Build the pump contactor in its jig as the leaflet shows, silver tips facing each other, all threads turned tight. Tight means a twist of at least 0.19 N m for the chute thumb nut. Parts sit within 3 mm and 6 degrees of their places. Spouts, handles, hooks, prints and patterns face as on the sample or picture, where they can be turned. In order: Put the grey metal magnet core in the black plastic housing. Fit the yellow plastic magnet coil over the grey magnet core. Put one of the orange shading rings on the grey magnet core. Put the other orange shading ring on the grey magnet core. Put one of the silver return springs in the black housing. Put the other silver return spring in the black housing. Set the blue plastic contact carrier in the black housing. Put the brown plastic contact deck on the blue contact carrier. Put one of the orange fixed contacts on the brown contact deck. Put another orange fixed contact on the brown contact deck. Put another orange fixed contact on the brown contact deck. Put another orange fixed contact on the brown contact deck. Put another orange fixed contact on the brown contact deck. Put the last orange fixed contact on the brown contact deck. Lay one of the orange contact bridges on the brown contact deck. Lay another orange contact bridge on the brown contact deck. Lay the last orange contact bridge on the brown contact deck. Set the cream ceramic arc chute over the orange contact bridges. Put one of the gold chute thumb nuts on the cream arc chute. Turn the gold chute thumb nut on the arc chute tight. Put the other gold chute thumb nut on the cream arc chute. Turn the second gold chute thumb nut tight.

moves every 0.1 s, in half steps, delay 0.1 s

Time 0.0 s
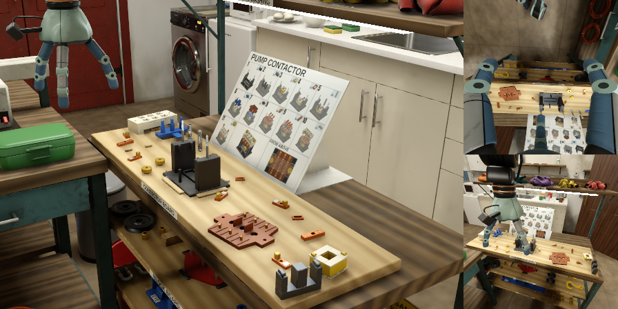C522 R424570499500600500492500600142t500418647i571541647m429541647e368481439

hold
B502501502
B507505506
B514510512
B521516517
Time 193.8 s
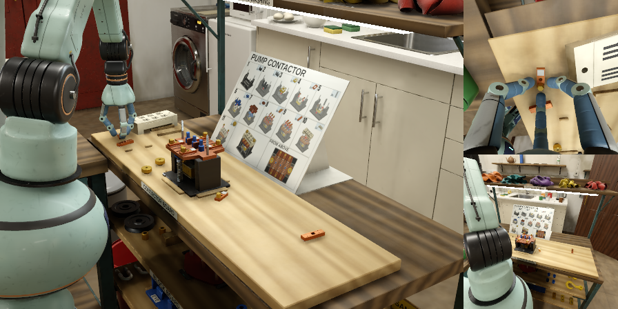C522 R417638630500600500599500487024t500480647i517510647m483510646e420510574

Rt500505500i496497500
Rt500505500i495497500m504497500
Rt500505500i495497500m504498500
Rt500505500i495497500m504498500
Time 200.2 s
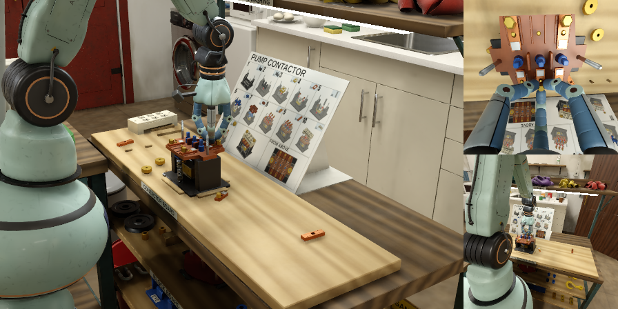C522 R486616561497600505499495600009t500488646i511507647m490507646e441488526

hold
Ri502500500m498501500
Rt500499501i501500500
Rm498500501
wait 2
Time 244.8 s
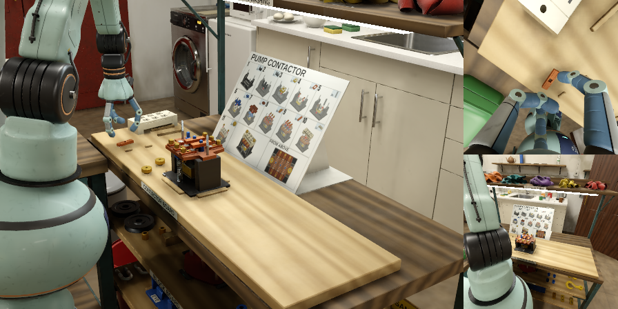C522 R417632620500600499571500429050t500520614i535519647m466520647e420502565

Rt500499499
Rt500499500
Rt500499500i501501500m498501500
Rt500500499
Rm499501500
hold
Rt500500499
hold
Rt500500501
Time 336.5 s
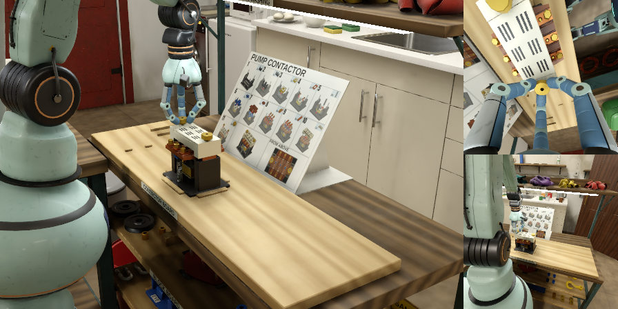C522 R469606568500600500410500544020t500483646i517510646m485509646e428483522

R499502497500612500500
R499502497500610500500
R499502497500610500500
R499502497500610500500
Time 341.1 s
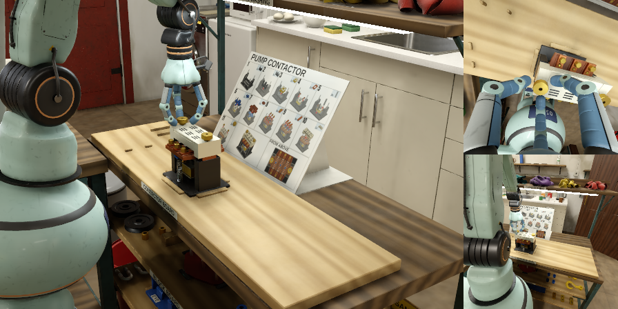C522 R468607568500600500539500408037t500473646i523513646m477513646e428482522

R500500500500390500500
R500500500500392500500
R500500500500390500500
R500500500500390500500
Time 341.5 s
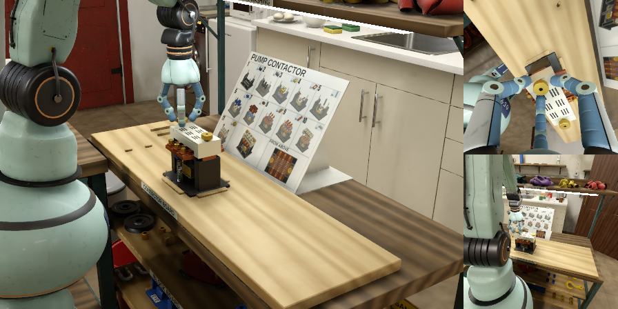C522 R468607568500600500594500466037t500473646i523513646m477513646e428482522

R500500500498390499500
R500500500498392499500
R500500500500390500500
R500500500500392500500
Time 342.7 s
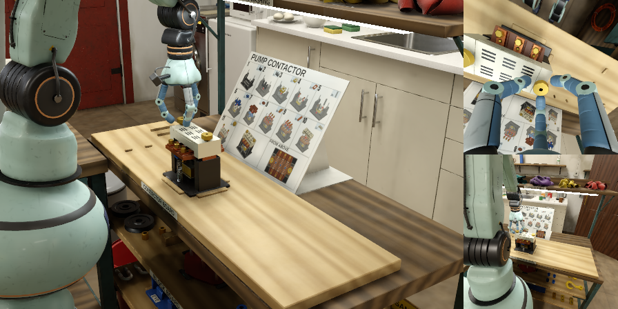C522 R468607568500600500447500585037t500473646i523513646m477513646e428482522

R500500500498390499500
R500500500500390500500
R500500500500392500500
R500500500500390500500
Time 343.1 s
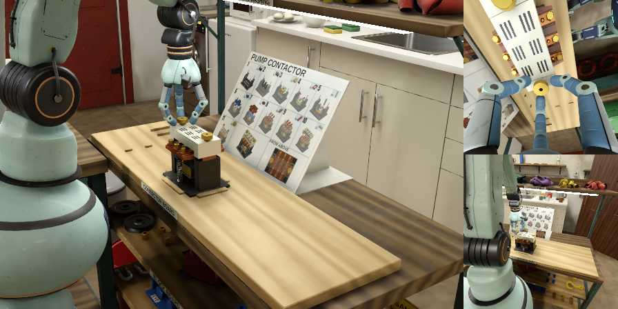C522 R468607568500600499402500519037t500473646i523513646m477513646e428483522

R500500500500402500500
R500500500500424500500
R500500500500452500500
R500500500500480500500
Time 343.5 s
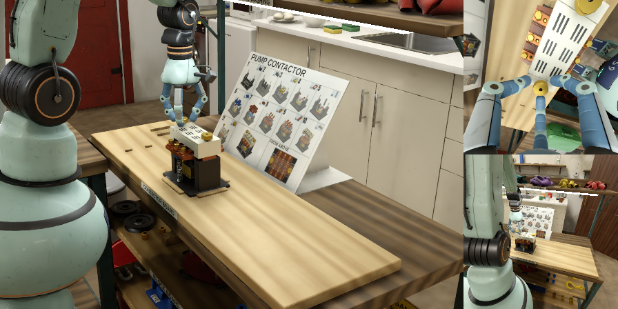C522 R469607568500600500413500451037t500473646i523513646m477513646e428482522

hold
R500500500500500500500
hold
Rt500511500i490494500m510495500
hold
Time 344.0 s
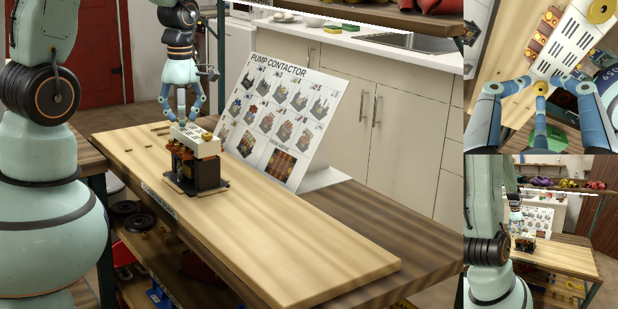C522 R468607568500600500418500443036t500474646i523513646m477513646e428482522

Rt500511500i490494500m510494500
Rt500502499i497498498m504498498
Rt500505496i492495495m509494494
Rt500510493i487492491m514491490
Rt500512493i486492491m515491490
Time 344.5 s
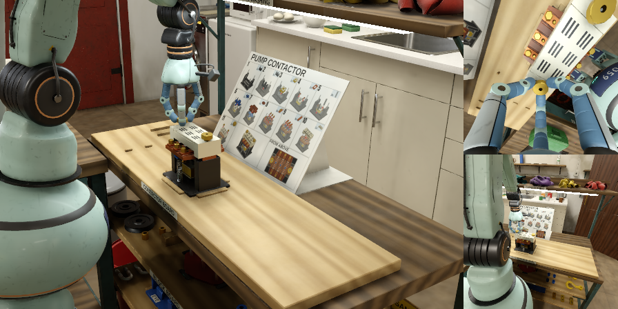C522 R468607568500600500418500443022t500481647i516509647m483510647e428482522

Rt500511495m514491492
hold
Rt500508497i490494495m510493495
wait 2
R500498500500512500500m511492494
R500498500500534500500
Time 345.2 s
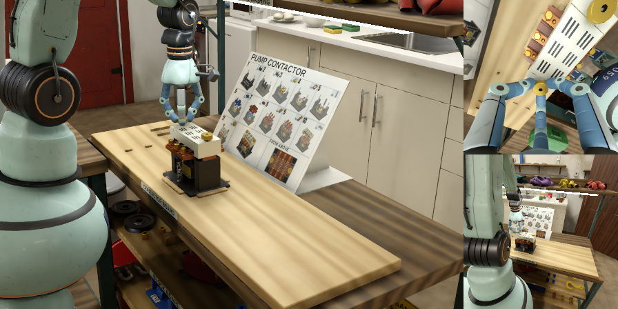C522 R468607568500600500417500444021t500482646i516509646m484510646e428483522

R500498500500562500500
R500498500500588500500
R500498500500604500500
R501498498500610500500t500510495i488493493m512491493
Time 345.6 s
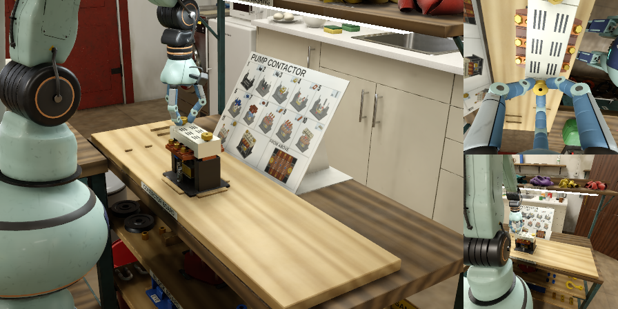C522 R468607568500600500400500493021t500482646i516509646m484510646e428483522

R501498498500610500500t500512494i486492492m514489491
R501498498500610500500t500513494i485491491m516488490
R501498498500610500500
R500498500500610500500
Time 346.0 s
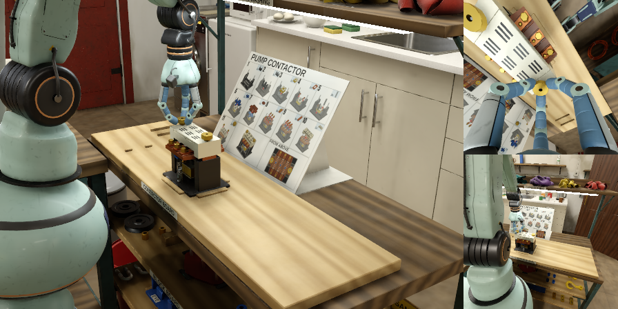C522 R468607568500600500428500569020t500482645i515509646m484510646e428483522

R500498500500608500500
R501498498501608498500
R501498498501610498500
R501498498502610501500
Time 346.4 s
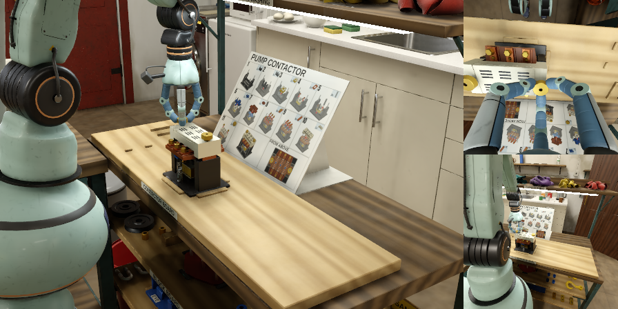C522 R468607568501600500501500600020t500482646i516509646m484510646e428483522

R501498498502610501500
R498498499500608500500
R498498499500610500500
R501498498502610501500
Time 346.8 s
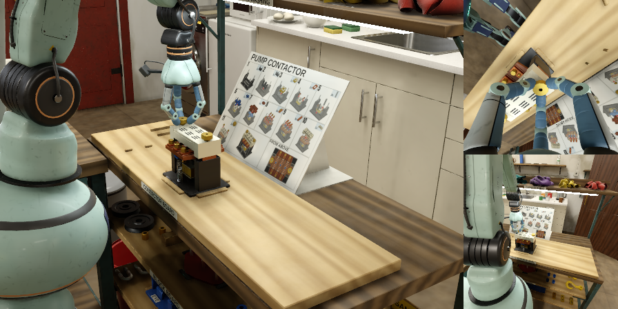C522 R468607568500600500574500567020t500482646i516509646m484510646e428483522

R500498500502610501500
R498498499500610500500
R498498499500610500500
R500498500500610500500m514487491
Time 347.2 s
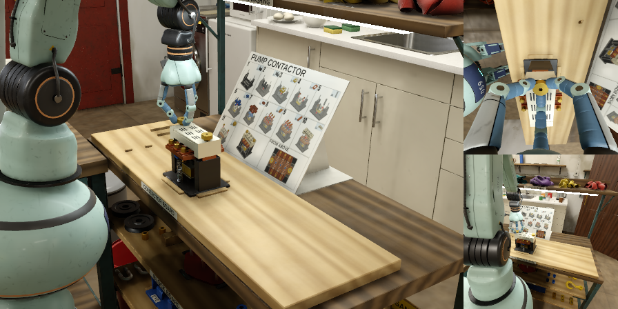C522 R468607568500600500600500492020t500482646i516509646m484510646e428483522

R500496500500610500500
R500496500500610500500
R500498500500610500500
R500498500501610498500
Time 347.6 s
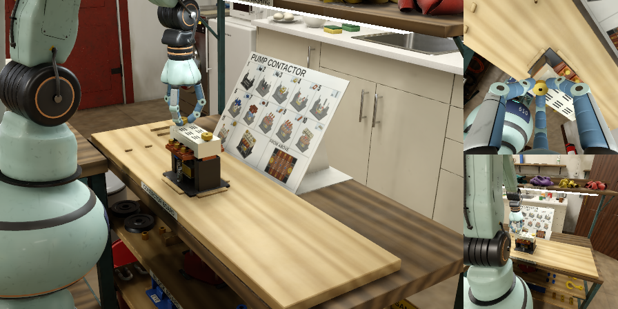C522 R469607568500600500561500421020t500482646i515509645m484509646e428483523

R500496500501608498500
R500496500500610500500
R500498500500598500500
R500498500500574500500
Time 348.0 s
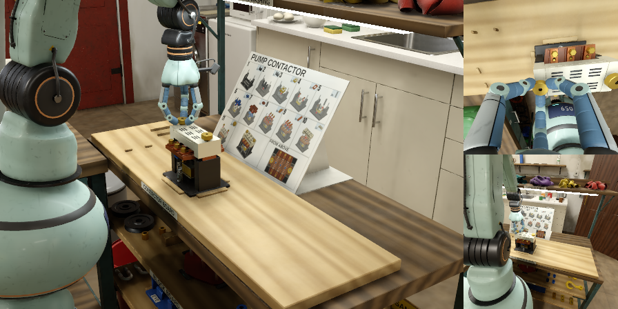C522 R468607568500600500484500401020t500482646i515509645m484509646e428483522

R500496500500548500500
hold
R500498500500504500500
hold
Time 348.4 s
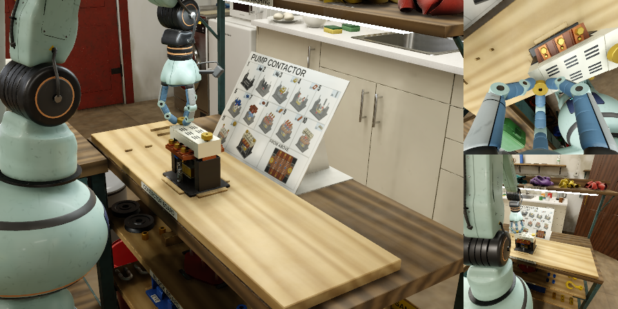C522 R468607568500600500457500410020t500482646i515509645m484509646e428483522

hold
hold
R500496500
R500494500t500513493i486490492
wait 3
Rt500507497i493495496m508494496
Rt500501500i500501500m501500500
Rt500498500i502501500m498501500
Rt500496500i503502500m497502500
Rt500494500i505502500m495502500
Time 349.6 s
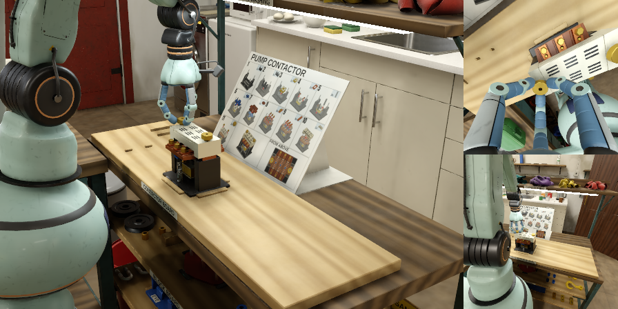C522 R468607568500600500457500410024t500480646i517510646m482510647e428482522

Ri505503500m495503500
Rm497502500
hold
Rt500499500
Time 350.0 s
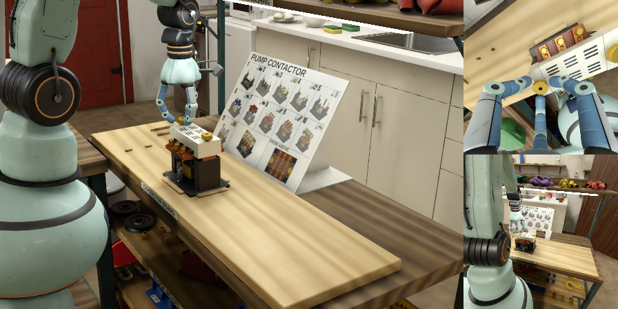C522 R468606568500600500457500410035t500475646i521513646m477512647e428482522

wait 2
R502500501
R502498501500488500500
R500498500500466500500
R500500500500438500500
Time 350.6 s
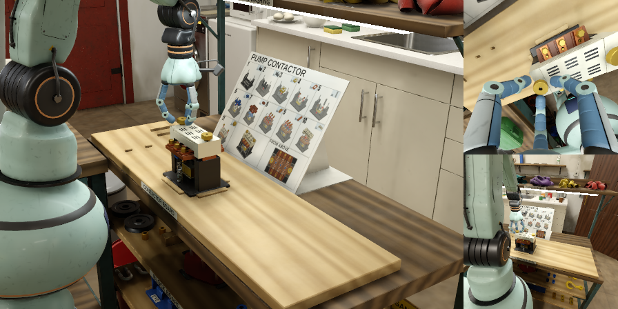C522 R469606568500600500463500407036t500474646i522513646m477513647e428482522

R500500500500412500500
R500500500500398500500
R500500500500394500500
R500500500500390500500
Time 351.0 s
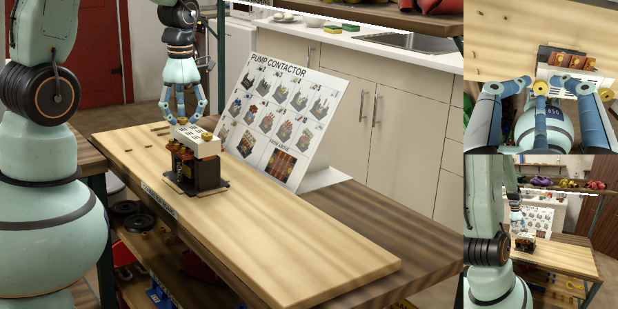C522 R469606568500600500529500404036t500474646i522513646m477513647e428482522

R500500500500390500500
R500500500500390500500
R500500500500390500500
R500500500500390500500
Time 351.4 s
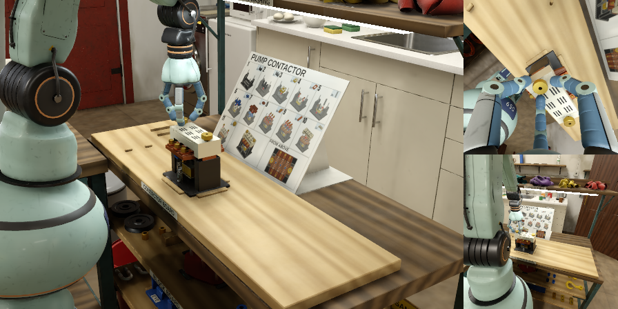C522 R469606568500600500590500456036t500474646i522513646m477513647e428482522

R500500500500392500500
R500500500500392500500
R500500500500390500500
R500500500498392499500
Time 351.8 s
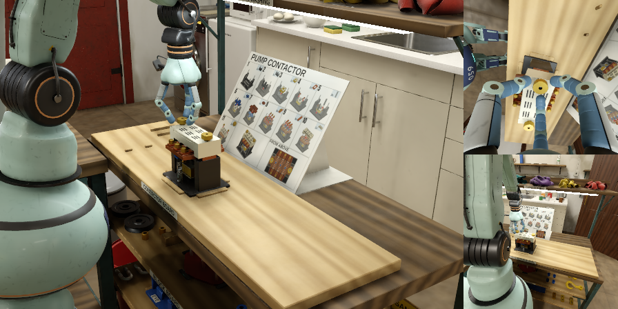C522 R469606568500600500593500536036t500474646i522513646m477513647e428482522

R500500500498390499500
R500500500500390500500
R500500500500390500500
R500500500500392500500
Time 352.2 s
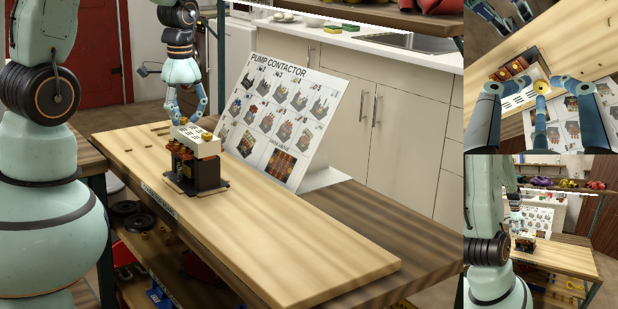C522 R469606568500600500537500593036t500474646i522513646m477513647e428482522

R500500500500392500500
R500500500498392499500
R500500500498392499500
R500500500500390500500
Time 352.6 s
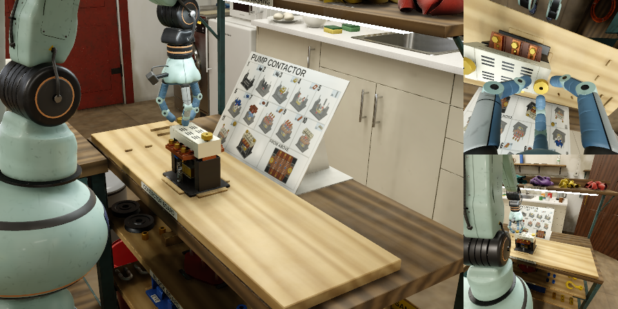C522 R469606568500600500458500591036t500474646i522513646m477513647e428482522

R500500500500390500500
R500500500500390500500
R500500500498390499500
R500500500498392499500
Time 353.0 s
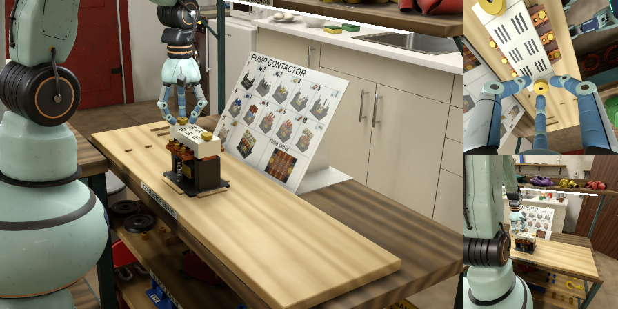C522 R469606568500600500405500530036t500474646i522513646m477513647e428482522

R500500500500392500500
R500500500500404500500
R500500500500424500500
R500500500500452500500
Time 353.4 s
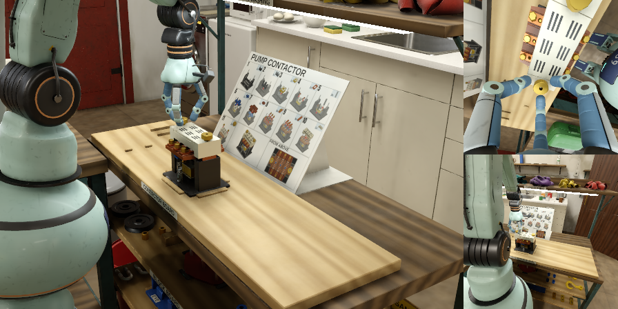C522 R469606568500600500410500457036t500474646i522513646m477513647e428482522

R500500500500480500500
hold
hold
hold
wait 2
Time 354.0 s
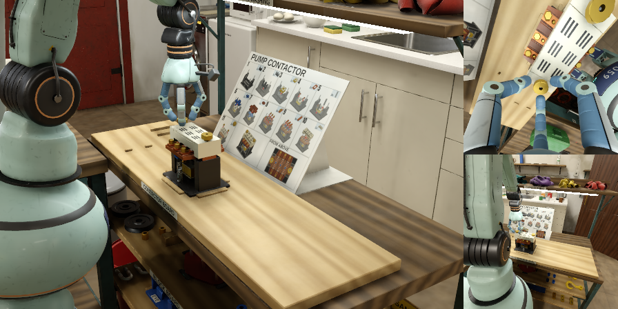C522 R469606568500600500417500444036t500474646i522513646m477513647e428482522

R500502500
hold
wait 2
Rt500511500i491494500m510494500
hold
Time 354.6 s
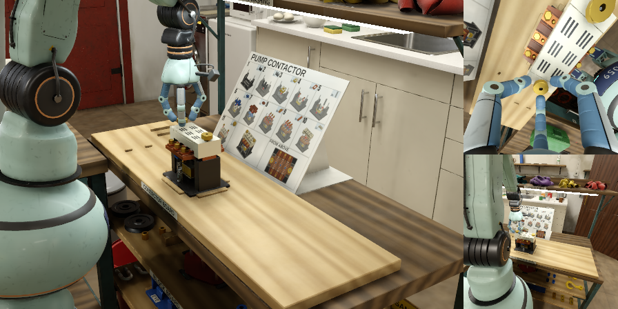C522 R468606568500600500417500444036t500474646i522513646m477513647e428482522

Rt500511500i491494500m510495500
Rt500502498i497498498m504498497
Rt500508495i489494493m511494492
Rt500513492i483490489m518489488
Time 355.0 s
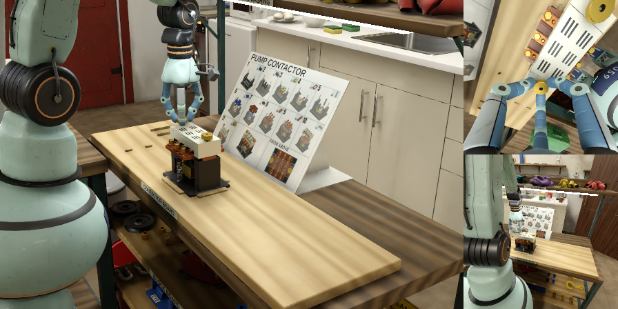C522 R469606568500600500417500444022t500481647i517510647m483509647e428482522

Rt500514493i483490490
hold
Ri483492491
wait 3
R500498500500512500500
R500498500500534500500
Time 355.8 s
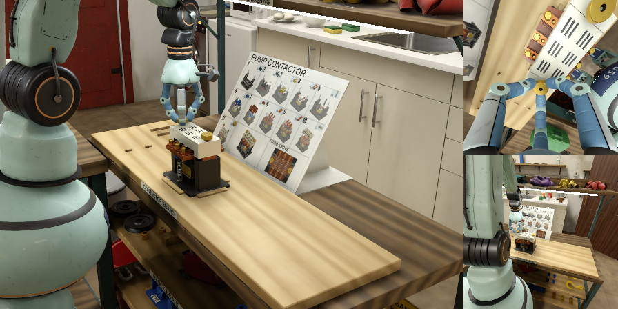C522 R469607568500600500416500445020t500482646i516509646m484509646e428482522

R500498500500562500500
R500498500500588500500
R500498500500604500500
R500498500500608500500
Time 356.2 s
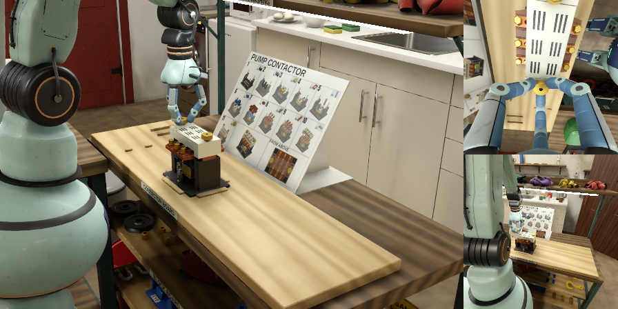C522 R469607568500600500400500495020t500482646i516509646m484509646e428482522

R500498500500608500500
R500498500500610500500
R500498500500610500500
R502498501500608500500
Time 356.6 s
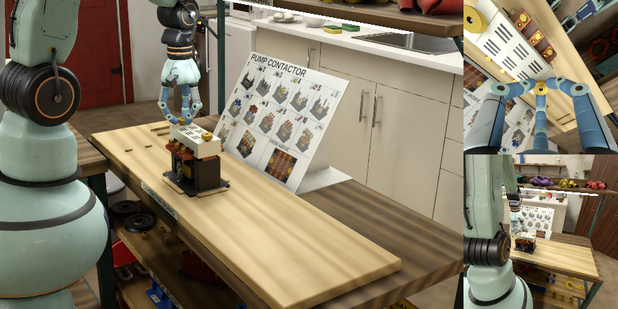C522 R468607568500600499428501569020t500482646i516509646m484509646e428483522

R502498501501610498500
R500498500503610499500
R500498500502610501500
R502498501500610500500
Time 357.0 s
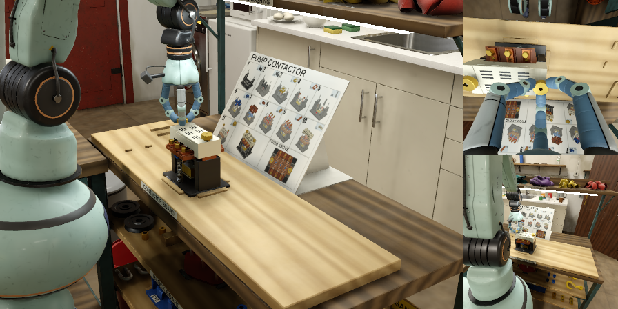C522 R468607568500600500502500600020t500482646i516509646m484509646e428482522

R502498501500608500500i482493490m516488490
R500498500500610500500
R500498500500610500500
R501498498500610500500
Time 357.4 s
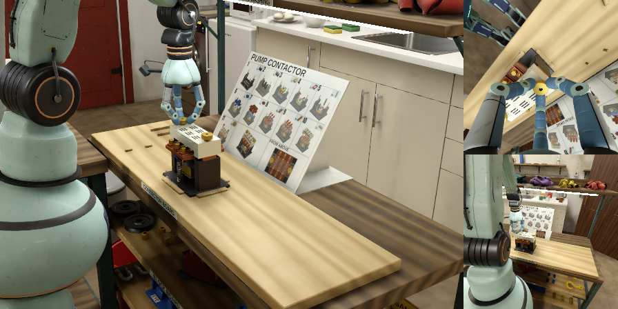C522 R468607568500600499574500567020t500482646i516509646m484509646e428483522

R501498498503610499500
R501498498501610498500
R501498498500610500500
R500498500500608500500
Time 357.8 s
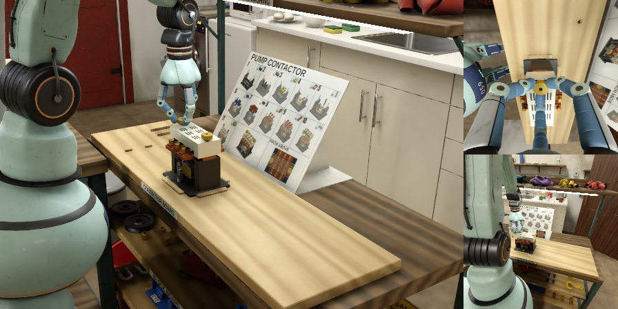C522 R468607568500600500600500490020t500482646i516509645m484508646e428482522

R501496498500608500500
R501496498502610501500
R500498500500610500500
R500498500500610500500
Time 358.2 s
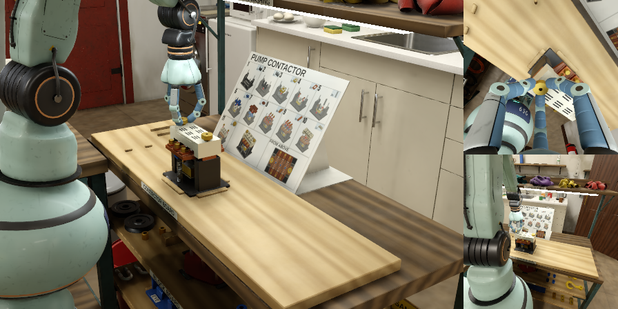C522 R469607568500600500561500421020t500482646i516509645m484508646e428483522

R500496500501610498500
R498496499501608498500
R498498499500598500500
R500498500500576500500
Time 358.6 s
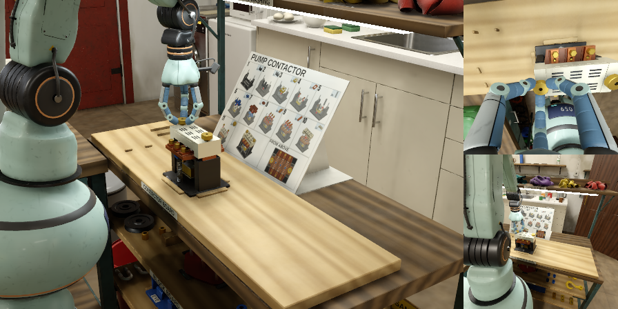C522 R469607568500600500485500401020t500482646i515509645m484508646e428482522

R500496500500548500500
R500496500500522500500m518490490
hold
hold
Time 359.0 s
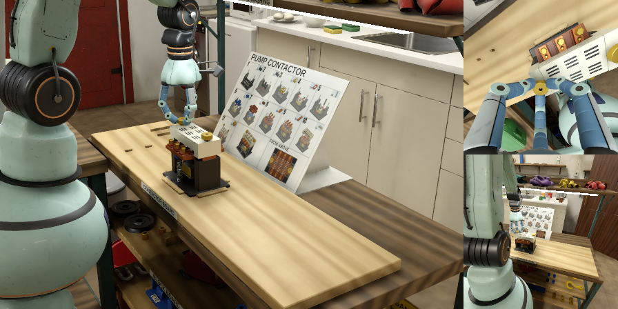C522 R469607568500600500456500410020t500482646i515509645m484509646e428483522

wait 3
R498494499
hold
hold
Rt500510496i487494494m514492493
Rt500503499i496498498m505497498
Rt500499500i501501500m499500500
Rt500497500i502502500m497502500
R500496500t500495499i504503499m496503499
Rt500494500i506503500m495504500
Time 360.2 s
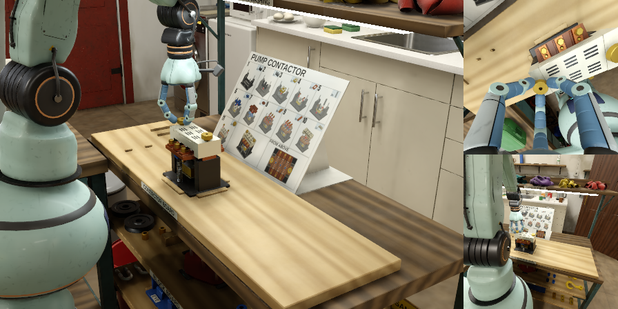C522 R469606568500600500456500410024t500480646i517510646m482510647e428482522

Ri505502500m496503500
Ri503501501
hold
hold
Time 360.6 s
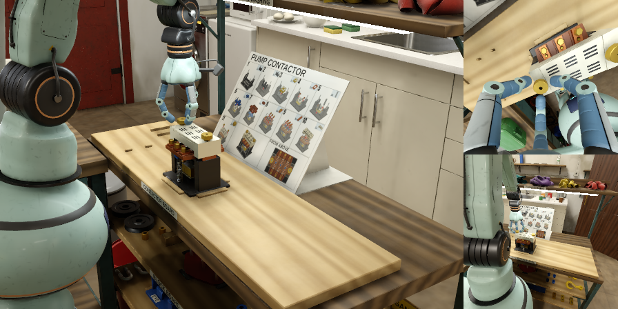C522 R469606568500600500456500410036t500474646i523513646m477513646e428482522

hold
R500502500
R498502499500496500500
R498502499500478500500
R500500500500452500500
R500500500500424500500
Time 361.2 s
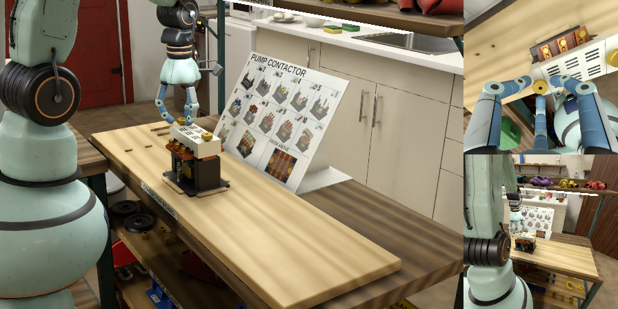C522 R468606568500600500467500406036t500474646i523513646m477513646e428482522

R500500500500402500500
R500500500500394500500
R500500500500392500500
R500500500500392500500
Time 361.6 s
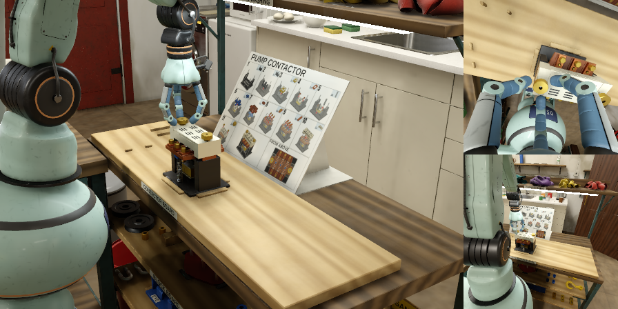C522 R468606568500600500539500408036t500474646i523513646m477513646e428482522

R500500500500390500500
R500500500500390500500
R500500500498392499500
R500500500498390499500
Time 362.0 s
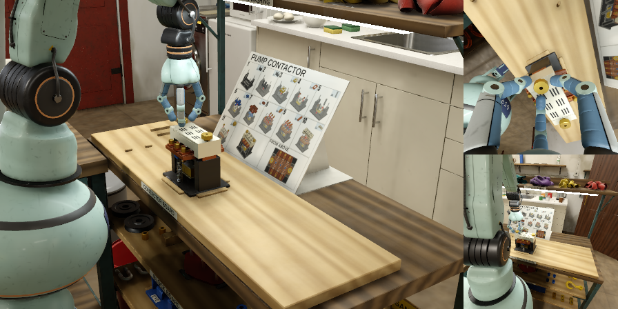C522 R468606568500600500594500466036t500474646i523513646m477513646e428482522

R500500500500390500500
R500498500500390500500
R500498500500392500500
R500500500499390502500
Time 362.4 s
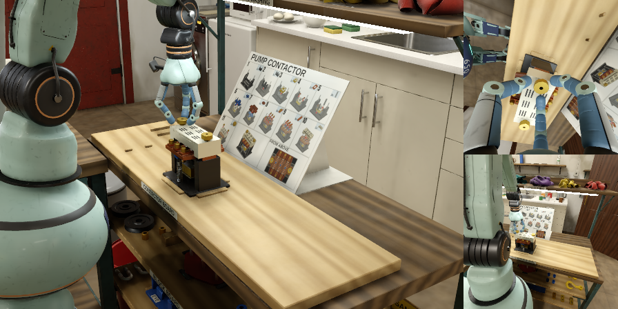C522 R468606568501600500589499545036t500474646i523513646m477513646e428482522

R502500501500390500500
R502500501500390500500
R500500500498392499500
R500500500498390499500
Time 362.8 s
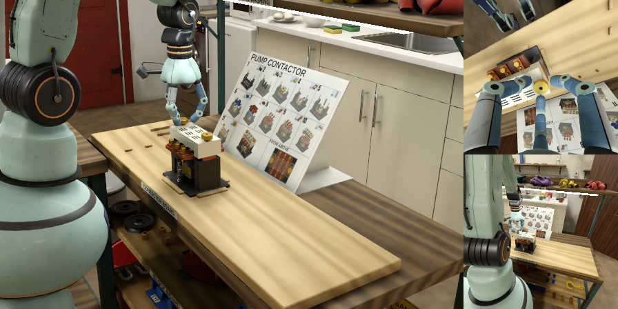C522 R468606568500600500527500596036t500474646i523513646m477513646e428482522

R500500500500390500500
R500500500500390500500
R500500500498390499500
R500500500498392499500
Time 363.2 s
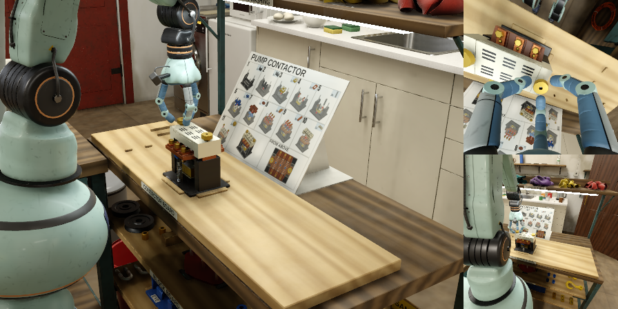C522 R468606568500600500448500585036t500474646i523513646m477513646e428482522

R500500500500392500500
R500500500500392500500
R500500500500390500500
R500500500500390500500
